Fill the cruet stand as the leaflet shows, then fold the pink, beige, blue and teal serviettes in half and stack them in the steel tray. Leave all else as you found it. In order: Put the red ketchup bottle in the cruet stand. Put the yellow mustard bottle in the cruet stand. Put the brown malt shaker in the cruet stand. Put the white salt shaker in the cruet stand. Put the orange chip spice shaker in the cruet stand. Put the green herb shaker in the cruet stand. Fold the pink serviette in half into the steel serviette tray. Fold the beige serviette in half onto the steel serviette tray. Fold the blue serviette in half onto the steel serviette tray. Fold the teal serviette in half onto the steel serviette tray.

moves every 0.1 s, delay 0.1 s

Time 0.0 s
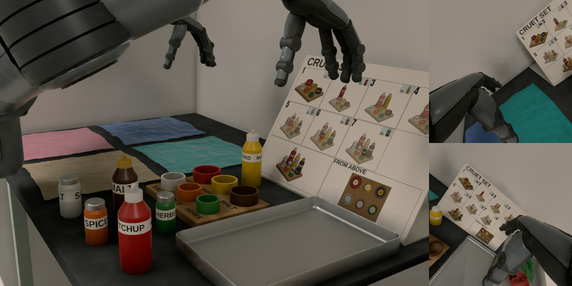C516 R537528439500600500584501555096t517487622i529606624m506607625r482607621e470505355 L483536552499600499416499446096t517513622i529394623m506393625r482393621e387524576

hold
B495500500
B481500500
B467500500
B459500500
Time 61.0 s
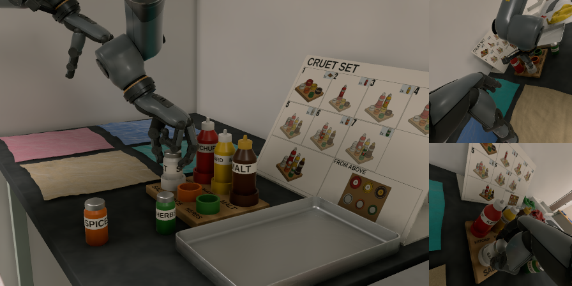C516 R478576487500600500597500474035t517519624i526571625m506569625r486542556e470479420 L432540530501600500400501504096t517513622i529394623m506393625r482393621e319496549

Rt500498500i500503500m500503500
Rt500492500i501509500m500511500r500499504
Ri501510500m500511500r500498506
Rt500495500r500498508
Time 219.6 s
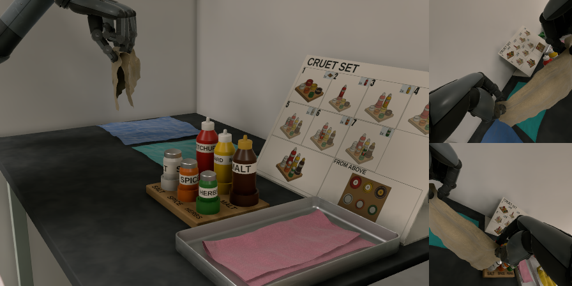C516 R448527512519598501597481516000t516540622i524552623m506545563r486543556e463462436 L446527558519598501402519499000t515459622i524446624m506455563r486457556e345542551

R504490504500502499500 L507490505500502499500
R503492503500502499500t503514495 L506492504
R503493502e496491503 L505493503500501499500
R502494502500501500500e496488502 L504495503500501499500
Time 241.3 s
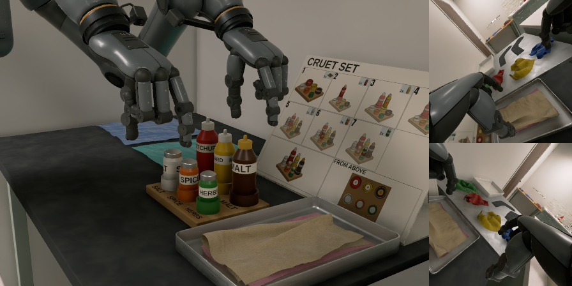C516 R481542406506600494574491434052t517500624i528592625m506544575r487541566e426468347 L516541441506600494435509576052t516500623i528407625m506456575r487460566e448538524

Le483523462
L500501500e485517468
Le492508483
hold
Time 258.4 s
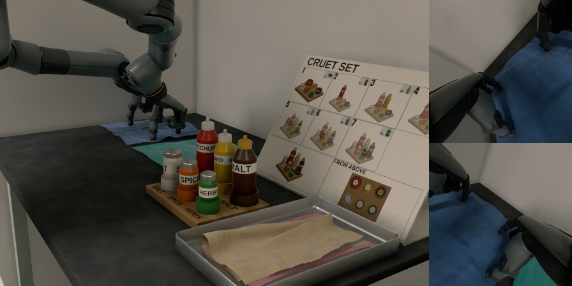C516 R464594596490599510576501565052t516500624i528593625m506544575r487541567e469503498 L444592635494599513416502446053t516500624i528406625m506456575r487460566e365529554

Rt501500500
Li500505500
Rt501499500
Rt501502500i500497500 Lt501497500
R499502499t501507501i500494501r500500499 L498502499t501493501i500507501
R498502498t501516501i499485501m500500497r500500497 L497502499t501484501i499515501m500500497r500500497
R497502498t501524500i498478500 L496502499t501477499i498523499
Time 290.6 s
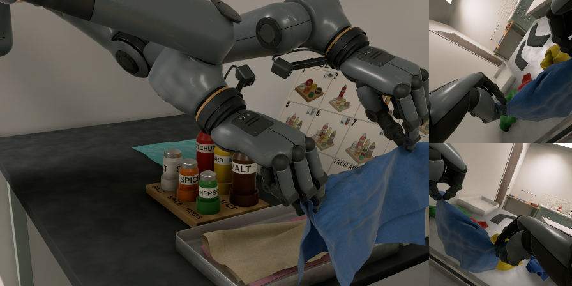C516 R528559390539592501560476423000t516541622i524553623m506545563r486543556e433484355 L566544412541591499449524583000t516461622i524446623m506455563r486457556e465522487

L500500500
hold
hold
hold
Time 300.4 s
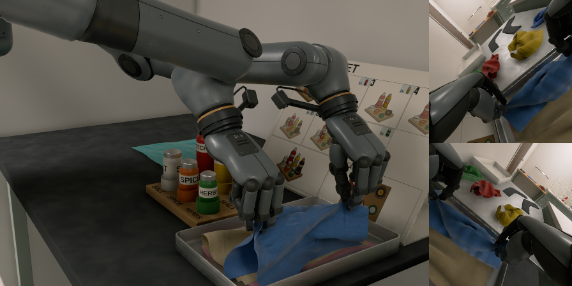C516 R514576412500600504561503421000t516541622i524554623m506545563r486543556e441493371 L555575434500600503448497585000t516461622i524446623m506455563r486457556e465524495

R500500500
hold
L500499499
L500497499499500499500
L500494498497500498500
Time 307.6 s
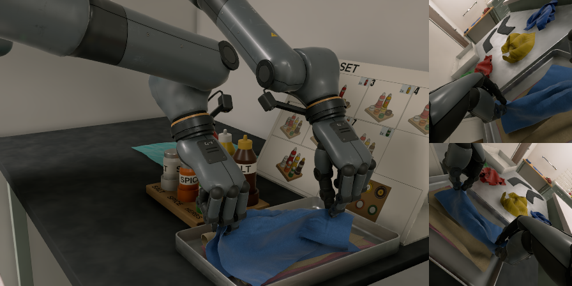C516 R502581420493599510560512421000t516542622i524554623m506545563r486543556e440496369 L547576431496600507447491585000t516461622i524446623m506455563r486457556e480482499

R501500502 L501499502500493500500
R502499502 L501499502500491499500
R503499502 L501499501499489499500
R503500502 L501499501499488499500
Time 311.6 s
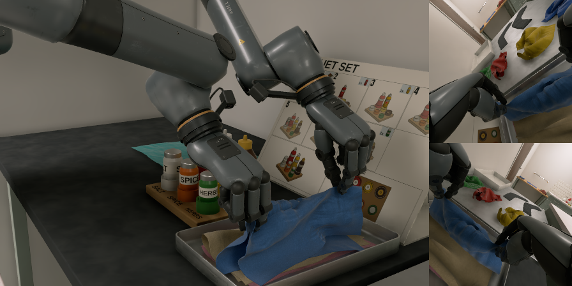C516 R513575413514599507564496423000t516541622i524554623m506545563r486543556e439491365 L552566435513599510436501577000t516461623i524446624m506455563r486457556e479471506

R504487493501501495500 L502479493501506494500
R505487492501501494500 L503479493501506495500
R505487492501502494500 L503479491501507495500
R506488491501502495500 L503480490501506495500
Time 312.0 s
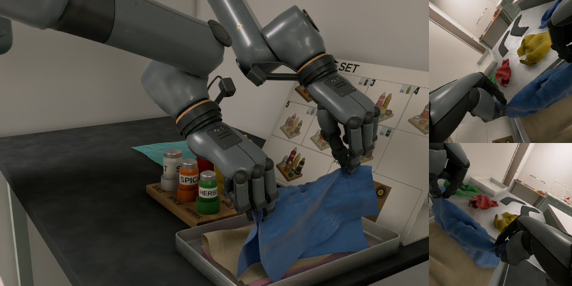C516 R515569409524597509561492422000t516541622i524553623m506545563r486543556e437488361 L553555431523597509446505584000t516461623i524446624m506455563r486457556e479466507

R507487489500501495500 L504482490500504495500
R508487487499500496500 L507484488498502496500
R508487486497500496500 L509485487497500496500
R509486485497500496500e497496494 L509486485497500496500e500501492
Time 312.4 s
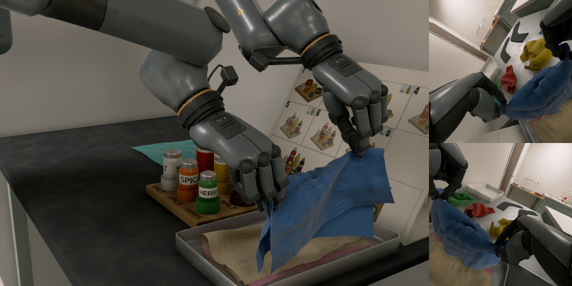C516 R519563404530595507560487421000t516541622i524553623m506545563r486543556e436485358 L556548426530595507449510585000t516461623i524446624m506455563r486457556e479465506

R509487485497500497500 L509488485497500496500
R509489484497500497500 L509488484497500496500
R509491485497500496500 L510491484497500497500
R509495485497500497500 L510496484496500497500
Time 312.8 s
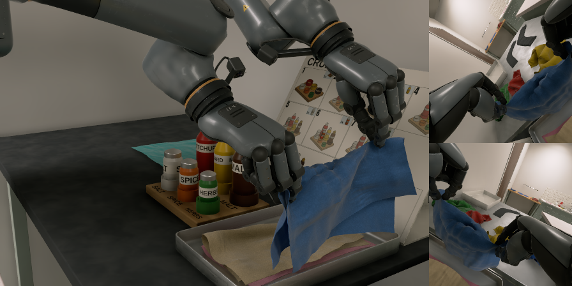C516 R523559398534594503560481422000t516541622i524553623m506545563r486543556e434483356 L560543420535594503450516585000t516461623i524446624m506455563r486457556e479467501

R509498485497500498500 L510500485496500497500
R508501488497500499500 L508502488497500498500t502491497i499508497
R506502491498500499500 L506501490497500498500t502492498i500507498
R504501494499500499500 L504500493
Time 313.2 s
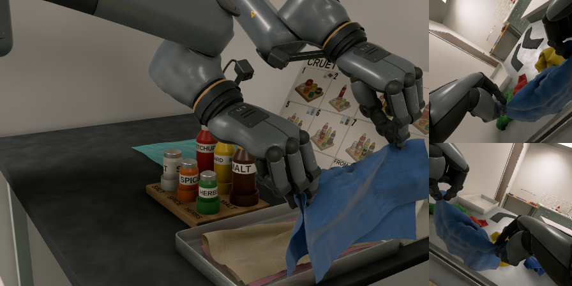C516 R527558392537593499559476423000t516541622i524553623m506545563r486543556e434483356 L564543413538593499450521584000t516461623i524446624m506455563r486457556e480473498

R502500497499500499500 L503500496
R500500499 Lt502491497
Li500508497
hold
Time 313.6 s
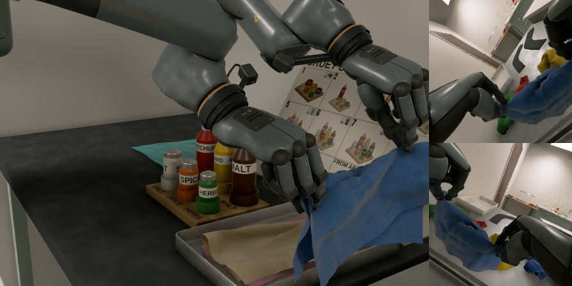C516 R527559390538593498559475423000t516541622i524553623m506545563r486543556e434483356 L565543412538592498450523584000t516461623i524447624m506455563r486457556e480473497

hold
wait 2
R500503500 L500503500
R500507500 L500507500
R500511500 L499511500
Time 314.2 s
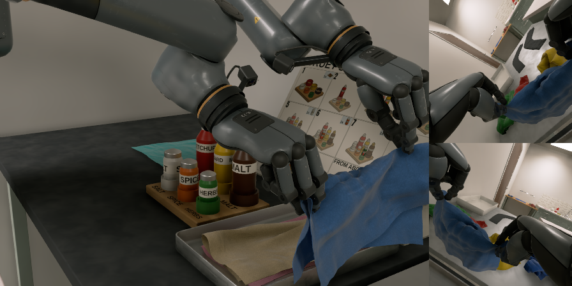C516 R527560391538593498559475423000t516541622i524553623m506545563r486543556e434484356 L565545412538592498450523584000t516461623i524447624m506455563r486457556e480475497

R500514500 L500514500
R499517501 L499516502
R497518504 L497516504
R495513508501500500500 L494513509501500500500
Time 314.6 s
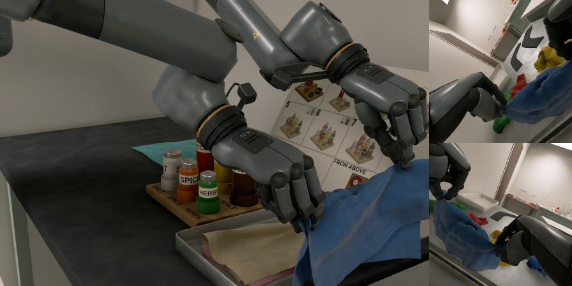C516 R527567391538593499559475423000t516541622i524553623m506545563r486543556e435488358 L565551413538592498450523584000t516461623i524447624m506455563r486457556e480481498

R492509512502500501500 L491508513502500501500
R490505516503500502500 L489505517502500502500
R489504517503500502500 L488504518502500502500
R489503517502500502500 L488504519502500502500
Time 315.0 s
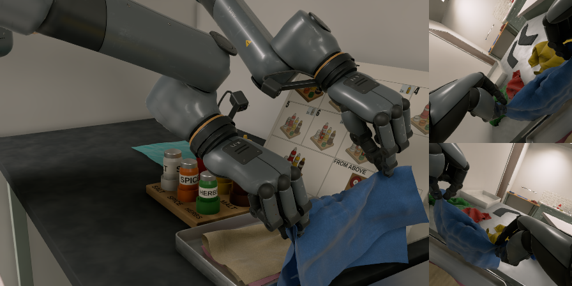C516 R523570397536593502559479422000t516541622i524553623m506545563r486543556e436489359 L560554419537593500450519584000t516461623i524447624m506455563r486457556e480480505

R489504517502500502500 L488504518503500502500
R490505515503500502500 L488505518503500502500
R491507515504500502500 L489506518504500502500e498487511
R491507514504500502500 L489507518504500503500e498487509
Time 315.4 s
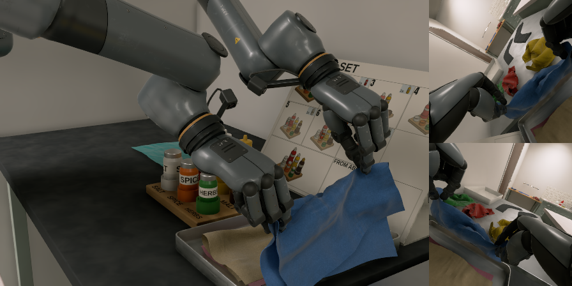C516 R519572404533594506560484421000t516541622i524553623m506545563r486543556e436491360 L555557428534594505449514585000t516461623i524447624m506455563r486457556e479477512

R491507514504500503500 L489507517504500503500t502490497i499508497
R491508513504500503500 L488509517504500503500t502491497
R492509514504500502500 L489508516504500503500
R492509513504500503500 L490508515504500503500
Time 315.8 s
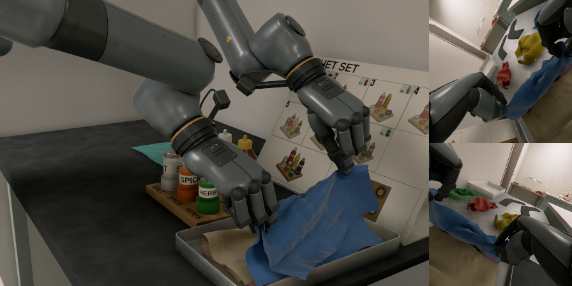C516 R515576411529595512560491421000t516541622i524553623m506545563r486543556e437493361 L550560435530595510449507586000t516461623i524447624m506455563r486457556e478474516

R493509511504500504500 L492508513504500503500
R494508508503500503500 L494508511503500504500
R495507507503500502500 L495506507503500503500
R497504505 L496504505
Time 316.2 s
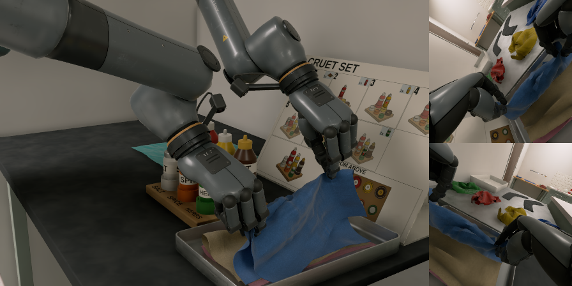C516 R512580415525595516561498420000t516541622i524553623m506545563r486543556e437495363 L547564440526595515449501586000t516461623i524447624m506455563r486457556e478471516

R498502503501500501500 L497502503501500501500
R499501502 L499501502
hold
hold
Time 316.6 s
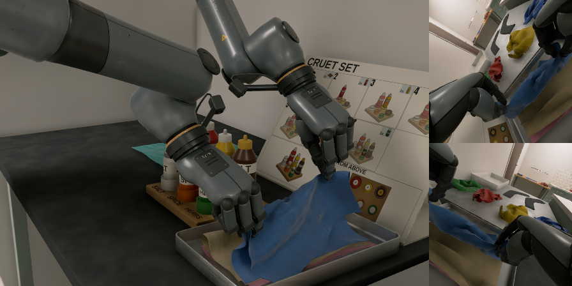C516 R511580416524596517561499420000t516541622i524553623m506545563r486543556e437496363 L547564441525596516449499586000t516461623i524447624m506455563r486457556e478471516

hold
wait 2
L501499498
R500499499499500501500 L503499495499500501500
R501499499499500502500 L505499492498499502500
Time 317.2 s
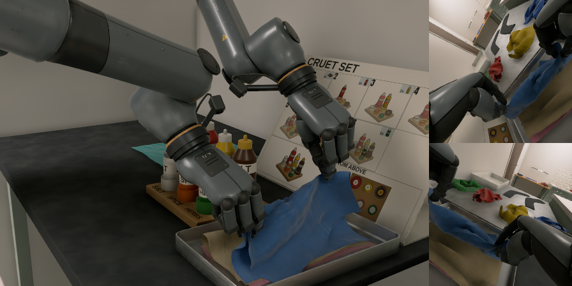C516 R511580416523596517561499420000t516541622i524553623m506545563r486543556e437496363 L547564440524596515449499586000t516461623i524447624m506455563r486457556e478471515

R501498499499500502500 L506499489497499502500
R502498499498500502500 L508498486496499502500
R502497499498500503500 L509498486495499502500
R502497499499500503500 L509498485495499503500
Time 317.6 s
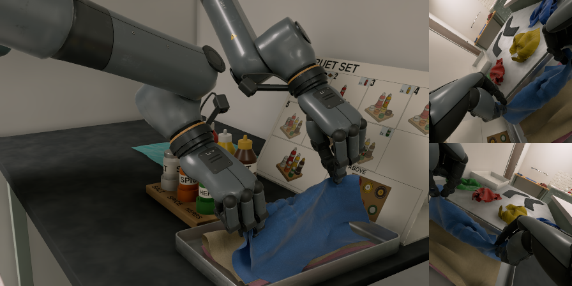C516 R512579415520597514561499420000t516541622i524553623m506545563r486543556e438495364 L550564434521597510447503585000t516461623i524447624m506455563r486457556e479471509

R502498498499500503500 L509499485496499503500
R502499498498500503500 L509498484496498502500e501506486
R502499498498500503500 L508499484495497501500e502515494
R503499498498500503500 L507500485495496501500e502517495
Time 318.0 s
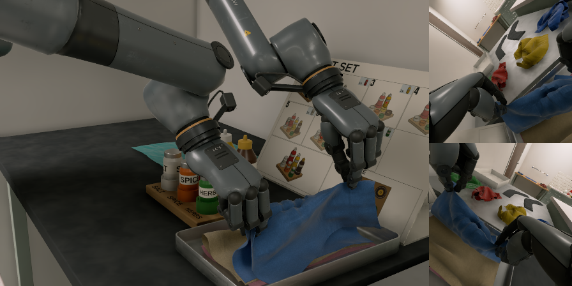C516 R513579414515598512561500420000t516541622i524553623m506545563r486543556e438495365 L554563427517598503445507583000t516461623i524447624m506455563r486457556e480473503

R503499498498500504500 L507500485495496501500e501513492
R503500497497500504500 L507500485495496501500e500510490
R503500496498499503500 L506500484496497501500e500510489
R502500497499499502500 L505500487497497501500e500508490
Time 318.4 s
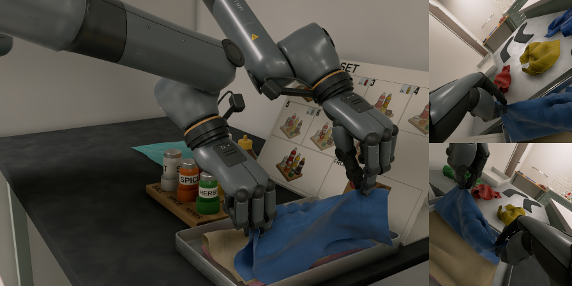C516 R514579413510599509561501421000t516541622i524554623m506545563r486543556e439494367 L557564420515599498440511579000t516461623i524447624m506455563r486457556e480478498

R502499498499500502500 L504499490497498501500
L503500494498499500500
R501499500499500501500 L502499497498499500500
L501500499
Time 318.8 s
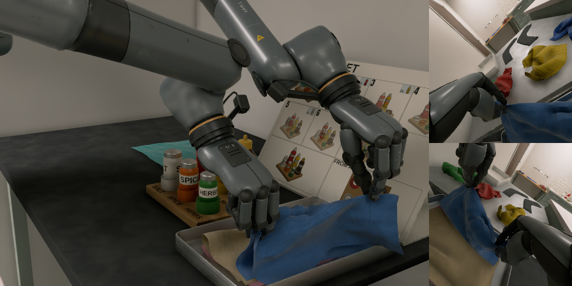C516 R515579412508599507561501421000t516541622i524554623m506545563r486543556e440494368 L558563417514599495438513578000t516461623i524447624m506455563r486457556e480480496

hold
hold
hold
R499501500 L500502499
R499501500499500501500 L501506500500499501500
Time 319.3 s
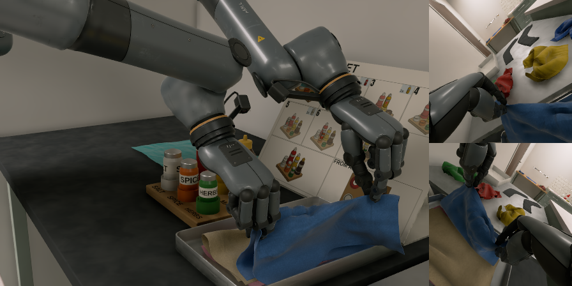C516 R514579412508599507561501421000t516541622i524554623m506545563r486543556e440494368 L558564417514599494438513577000t516461623i524447624m506455563r486457556e480480495

R498502501 L502509501499498502500
R498503502499500502500 L502511501498498502500
R498503502 L500511504499498502500
R497502503500500502500 L499509507500498502500
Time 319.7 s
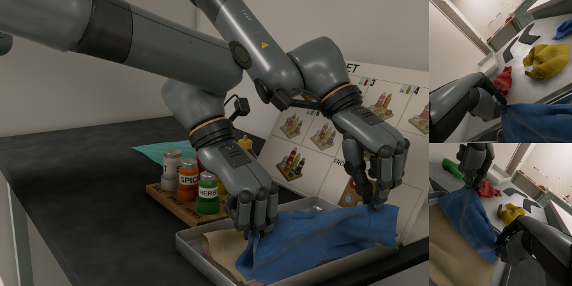C516 R514580413505600506561501421000t516541622i524554623m506545563r486543556e440495370 L558568418511599493436513575000t516461623i524447624m506455563r486457556e479484494

R496502504500500502500 L498507509501498502500
R496501505501500502500 L496507510502498502500
R496501505 L496506512502498502500
R496502504501500502500 L496506512502498502500
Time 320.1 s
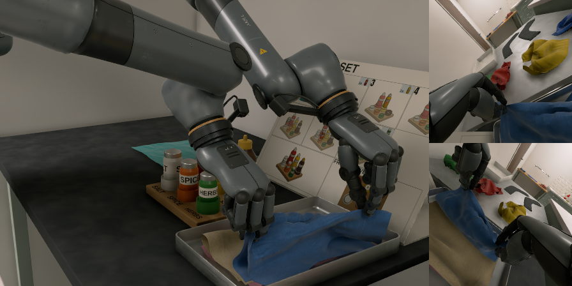C516 R512581415503600507561504421000t516541622i524554623m506545563r486543556e440495370 L557571422508600495433509574000t516461623i524447624m506455563r486457556e480484496

R496502505501500502500 L495506511502499503500
R496502505501500502500 L495507510502499503500
R495502505501500502500 L496506509503498503500
R495502505 L495507509503498503500
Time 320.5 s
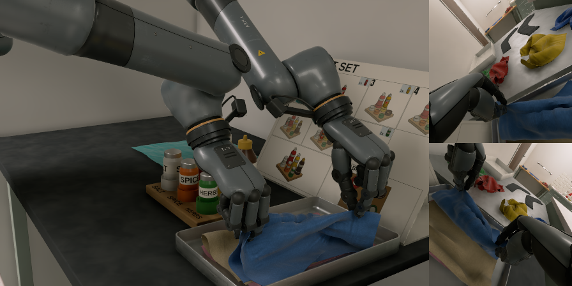C516 R510582417500600508561507421000t516542622i524554623m506545563r486543556e441496371 L555575427504600499431503572000t516461623i524447624m506455563r486457556e480483498

R496502504501500501500 L496505507502499502500
R497501503501500501500 L498504505501499501500
L499501502
hold
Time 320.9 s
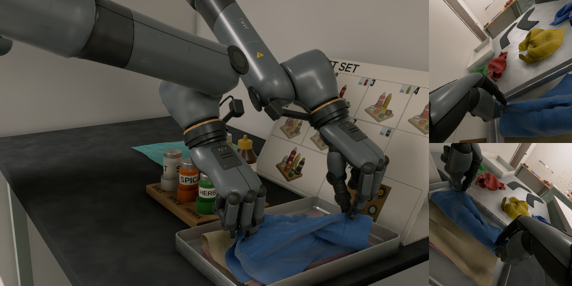C516 R509582418498600509561508421000t516542622i524554623m506545563r486543556e441496371 L554576429502600501430501571000t516461623i524447624m506455563r486457556e480484499

hold
L500500500
hold
Lt502494498i500504498m500500502r500501502
Lt501501500i500497500m500500506r500501505
Lt501506500i501493501m500502509r500502509
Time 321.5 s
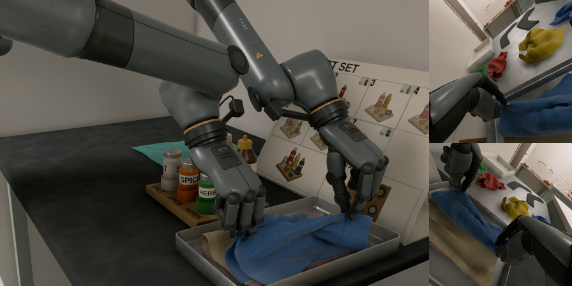C516 R509582418498600509561508421000t516542622i524554623m506545563r486543556e441496371 L554576429502600501430501571000t516461623i524446624m506456567r487459560e480484499

R499500500 Lt501507500i501493501m500501508r500501508
Lm500500506
hold
R500500500
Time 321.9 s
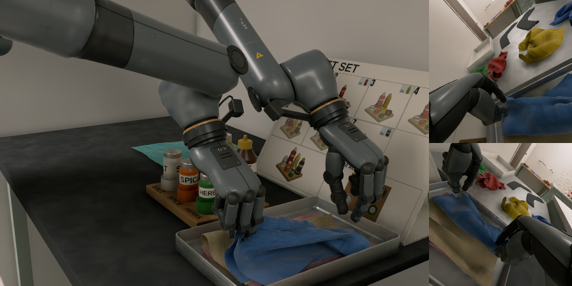C516 R509582418498600509561508421000t516542622i524554623m506545563r486543556e441496371 L554576429502600501430501571003t517468623i525439625m506456575r487459566e480484499

Lt500503500i500497500
L499500502
L498500504t500503500
L498499505t500505500i501496500
L498498505t500503500i500497500
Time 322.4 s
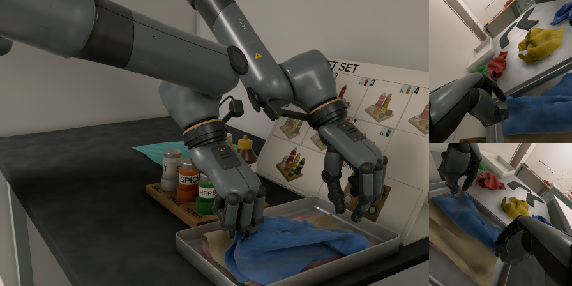C516 R509582418498600509561508421000t516542622i524554623m506545563r486543556e441496371 L553576430502600501430501571008t517471623i525437625m506456575r487459566e480483501

L499498505500502501500t500506500i501494500
L499498505500503501500t500502500i500497500
L500497506t500506500i501494500
L499497506500501500500t500502500i500498500
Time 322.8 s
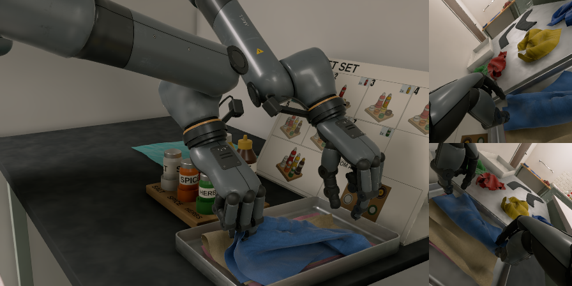C516 R509582418498600509561508421000t516542622i524554623m506545563r486543556e441496371 L553575432501600501432500573015t517475623i525431625m506456575r487459566e480482503

L498496506500502501500t500507500i501494500
L498496506499504501500t500503500i500498500
L498496506t500508500i501493500
L497497505e500493504
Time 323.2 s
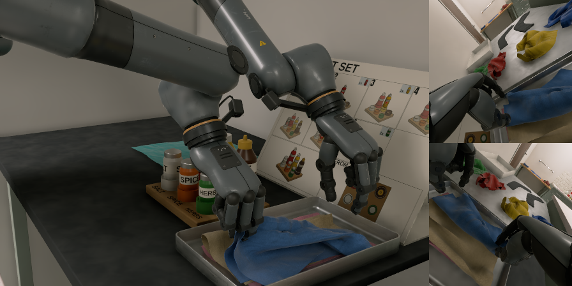C516 R509582418498600509561508421000t516542622i524554623m506545563r486543556e441496371 L553574435501600500435501576023t517481623i526426625m506456575r487459566e480481506

hold
hold
hold
hold
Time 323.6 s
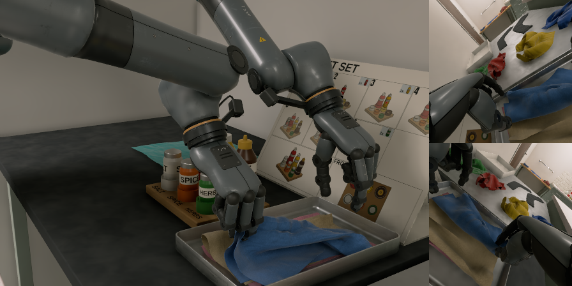C516 R509582418498600509561508421000t516542622i524554623m506545563r486543556e441496371 L552573436500600500435501576031t517486623i526421625m506456575r487459566e480479506

L501501499499502499500i500499500
L502501497498505498500t500502500i500498500
L502503495496507498500
L504504493495509497500t500502500i500498500
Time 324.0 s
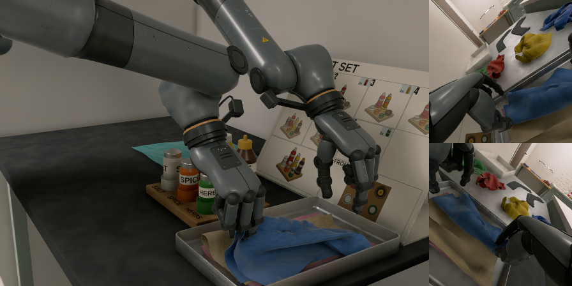C516 R509582418498600509561508421000t516542622i524554623m506545563r486543556e441496371 L553574434502600496440504580033t517488623i527420625m506456575r487459566e480483507

L505505492494511496500t500502500
L505505491493512495500t500502500i500498500
L503508493494510495500
L502510495495508496500
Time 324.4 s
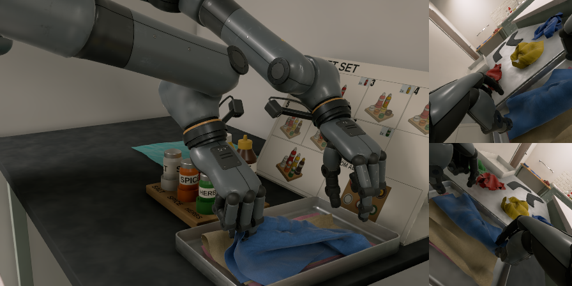C516 R509582418498600509561508421000t516542622i524554623m506545563r486543556e441496371 L555577430508599485456517588036t517490623i527418625m506456575r487459566e478496508

L501511498
L500511500
L500508500
L500505500
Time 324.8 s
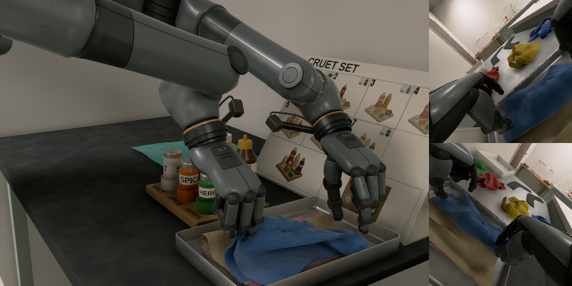C516 R509582418498600509561508421000t516542622i524554623m506545563r486543556e441496371 L555581429508598483458519589036t517490623i527418625m506456575r487459566e476502506

hold
hold
L500500500
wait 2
L498502499
L496505498
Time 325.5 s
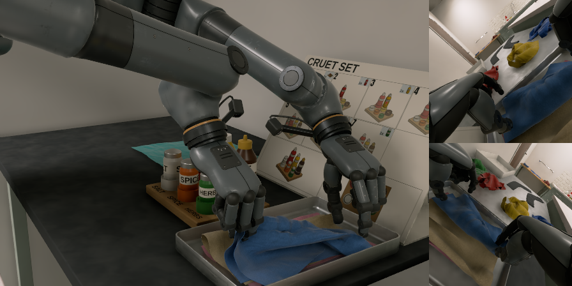C516 R509582418498600509561508421000t516542622i524554623m506545563r486543556e441496371 L555581429509598483458519589036t517490623i527418625m506456575r487459566e476502506

L496506498
L497506498
L498506499
L499505499
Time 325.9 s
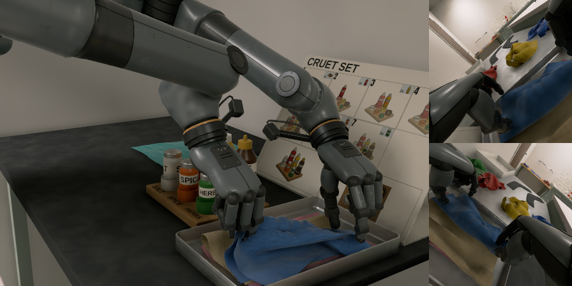C516 R509582418498600509561508421000t516542622i524554623m506545563r486543556e441496371 L553585428508598483458519589036t517490623i527418625m506456575r487459566e476504505

L500503500
hold
hold
hold
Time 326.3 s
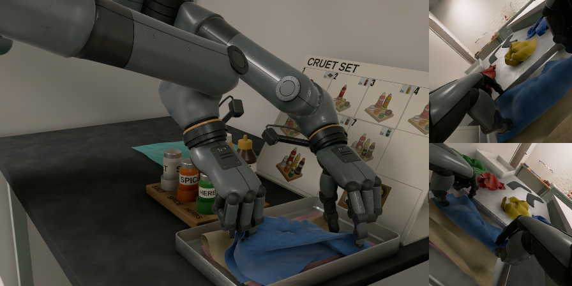C516 R509582418498600509561508421000t516542622i524554623m506545563r486543556e441496371 L553585428508598483458519589036t517490623i527418625m506456575r487459566e475505505

L500496500
L500494500t500503500i500498500
L499495501i500497500
L498498502i500498500
L498499503501500501500t500504500i500496500
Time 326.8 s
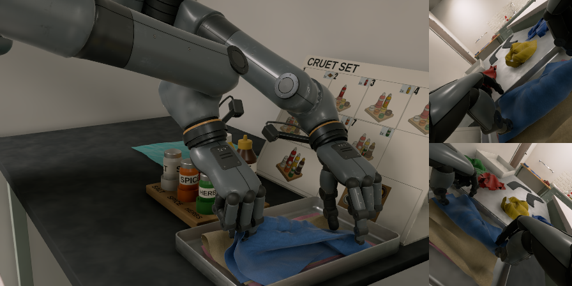C516 R509582418498600509561508421000t516542622i524554623m506545563r486543556e441496371 L553584429508598483458519589040t516492623i527416625m506456575r487459566e476503506

L499500503501499501500t500502500i500498500
L499500502t500505500i500495500
L498501502501499500500t500502500i500498500
L498500503t500506500i500494500
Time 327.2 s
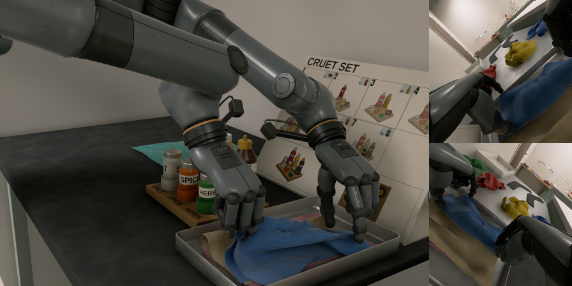C516 R509582418498600509561508421000t516542622i524554623m506545563r486543556e441496371 L553584430508598484457518588045t516496623i527412625m506456575r487459566e476502507

L498500503t500503500i500498500
L499500503501500501500t501506500i501494500
L499501503501499501500
L499502501
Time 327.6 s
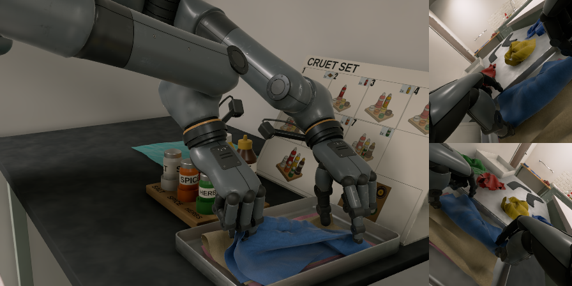C516 R509582418498600509561508421000t516542622i524554623m506545563r486543556e441496371 L552584431507599486456516588053t517501623i528406625m506456575r487459566e476501508

L499503500t500501500
L500503500
L500503500
hold
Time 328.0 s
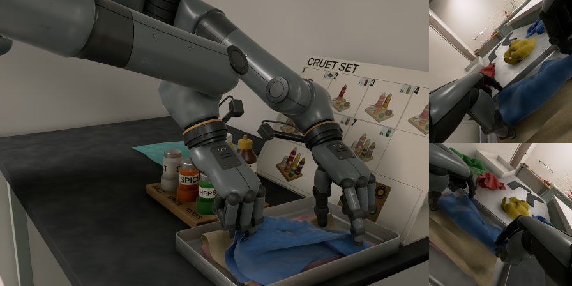C516 R509582418498600509561508421000t516542622i524554623m506545563r486543556e441496371 L552585431507599486455516588056t517503623i528404625m506456575r487459566e476502508

hold
L500500500
hold
Lt500497500i500502500
L499500501t500495501i500503501
L498500502t500490501i500508501m500500498r500500498
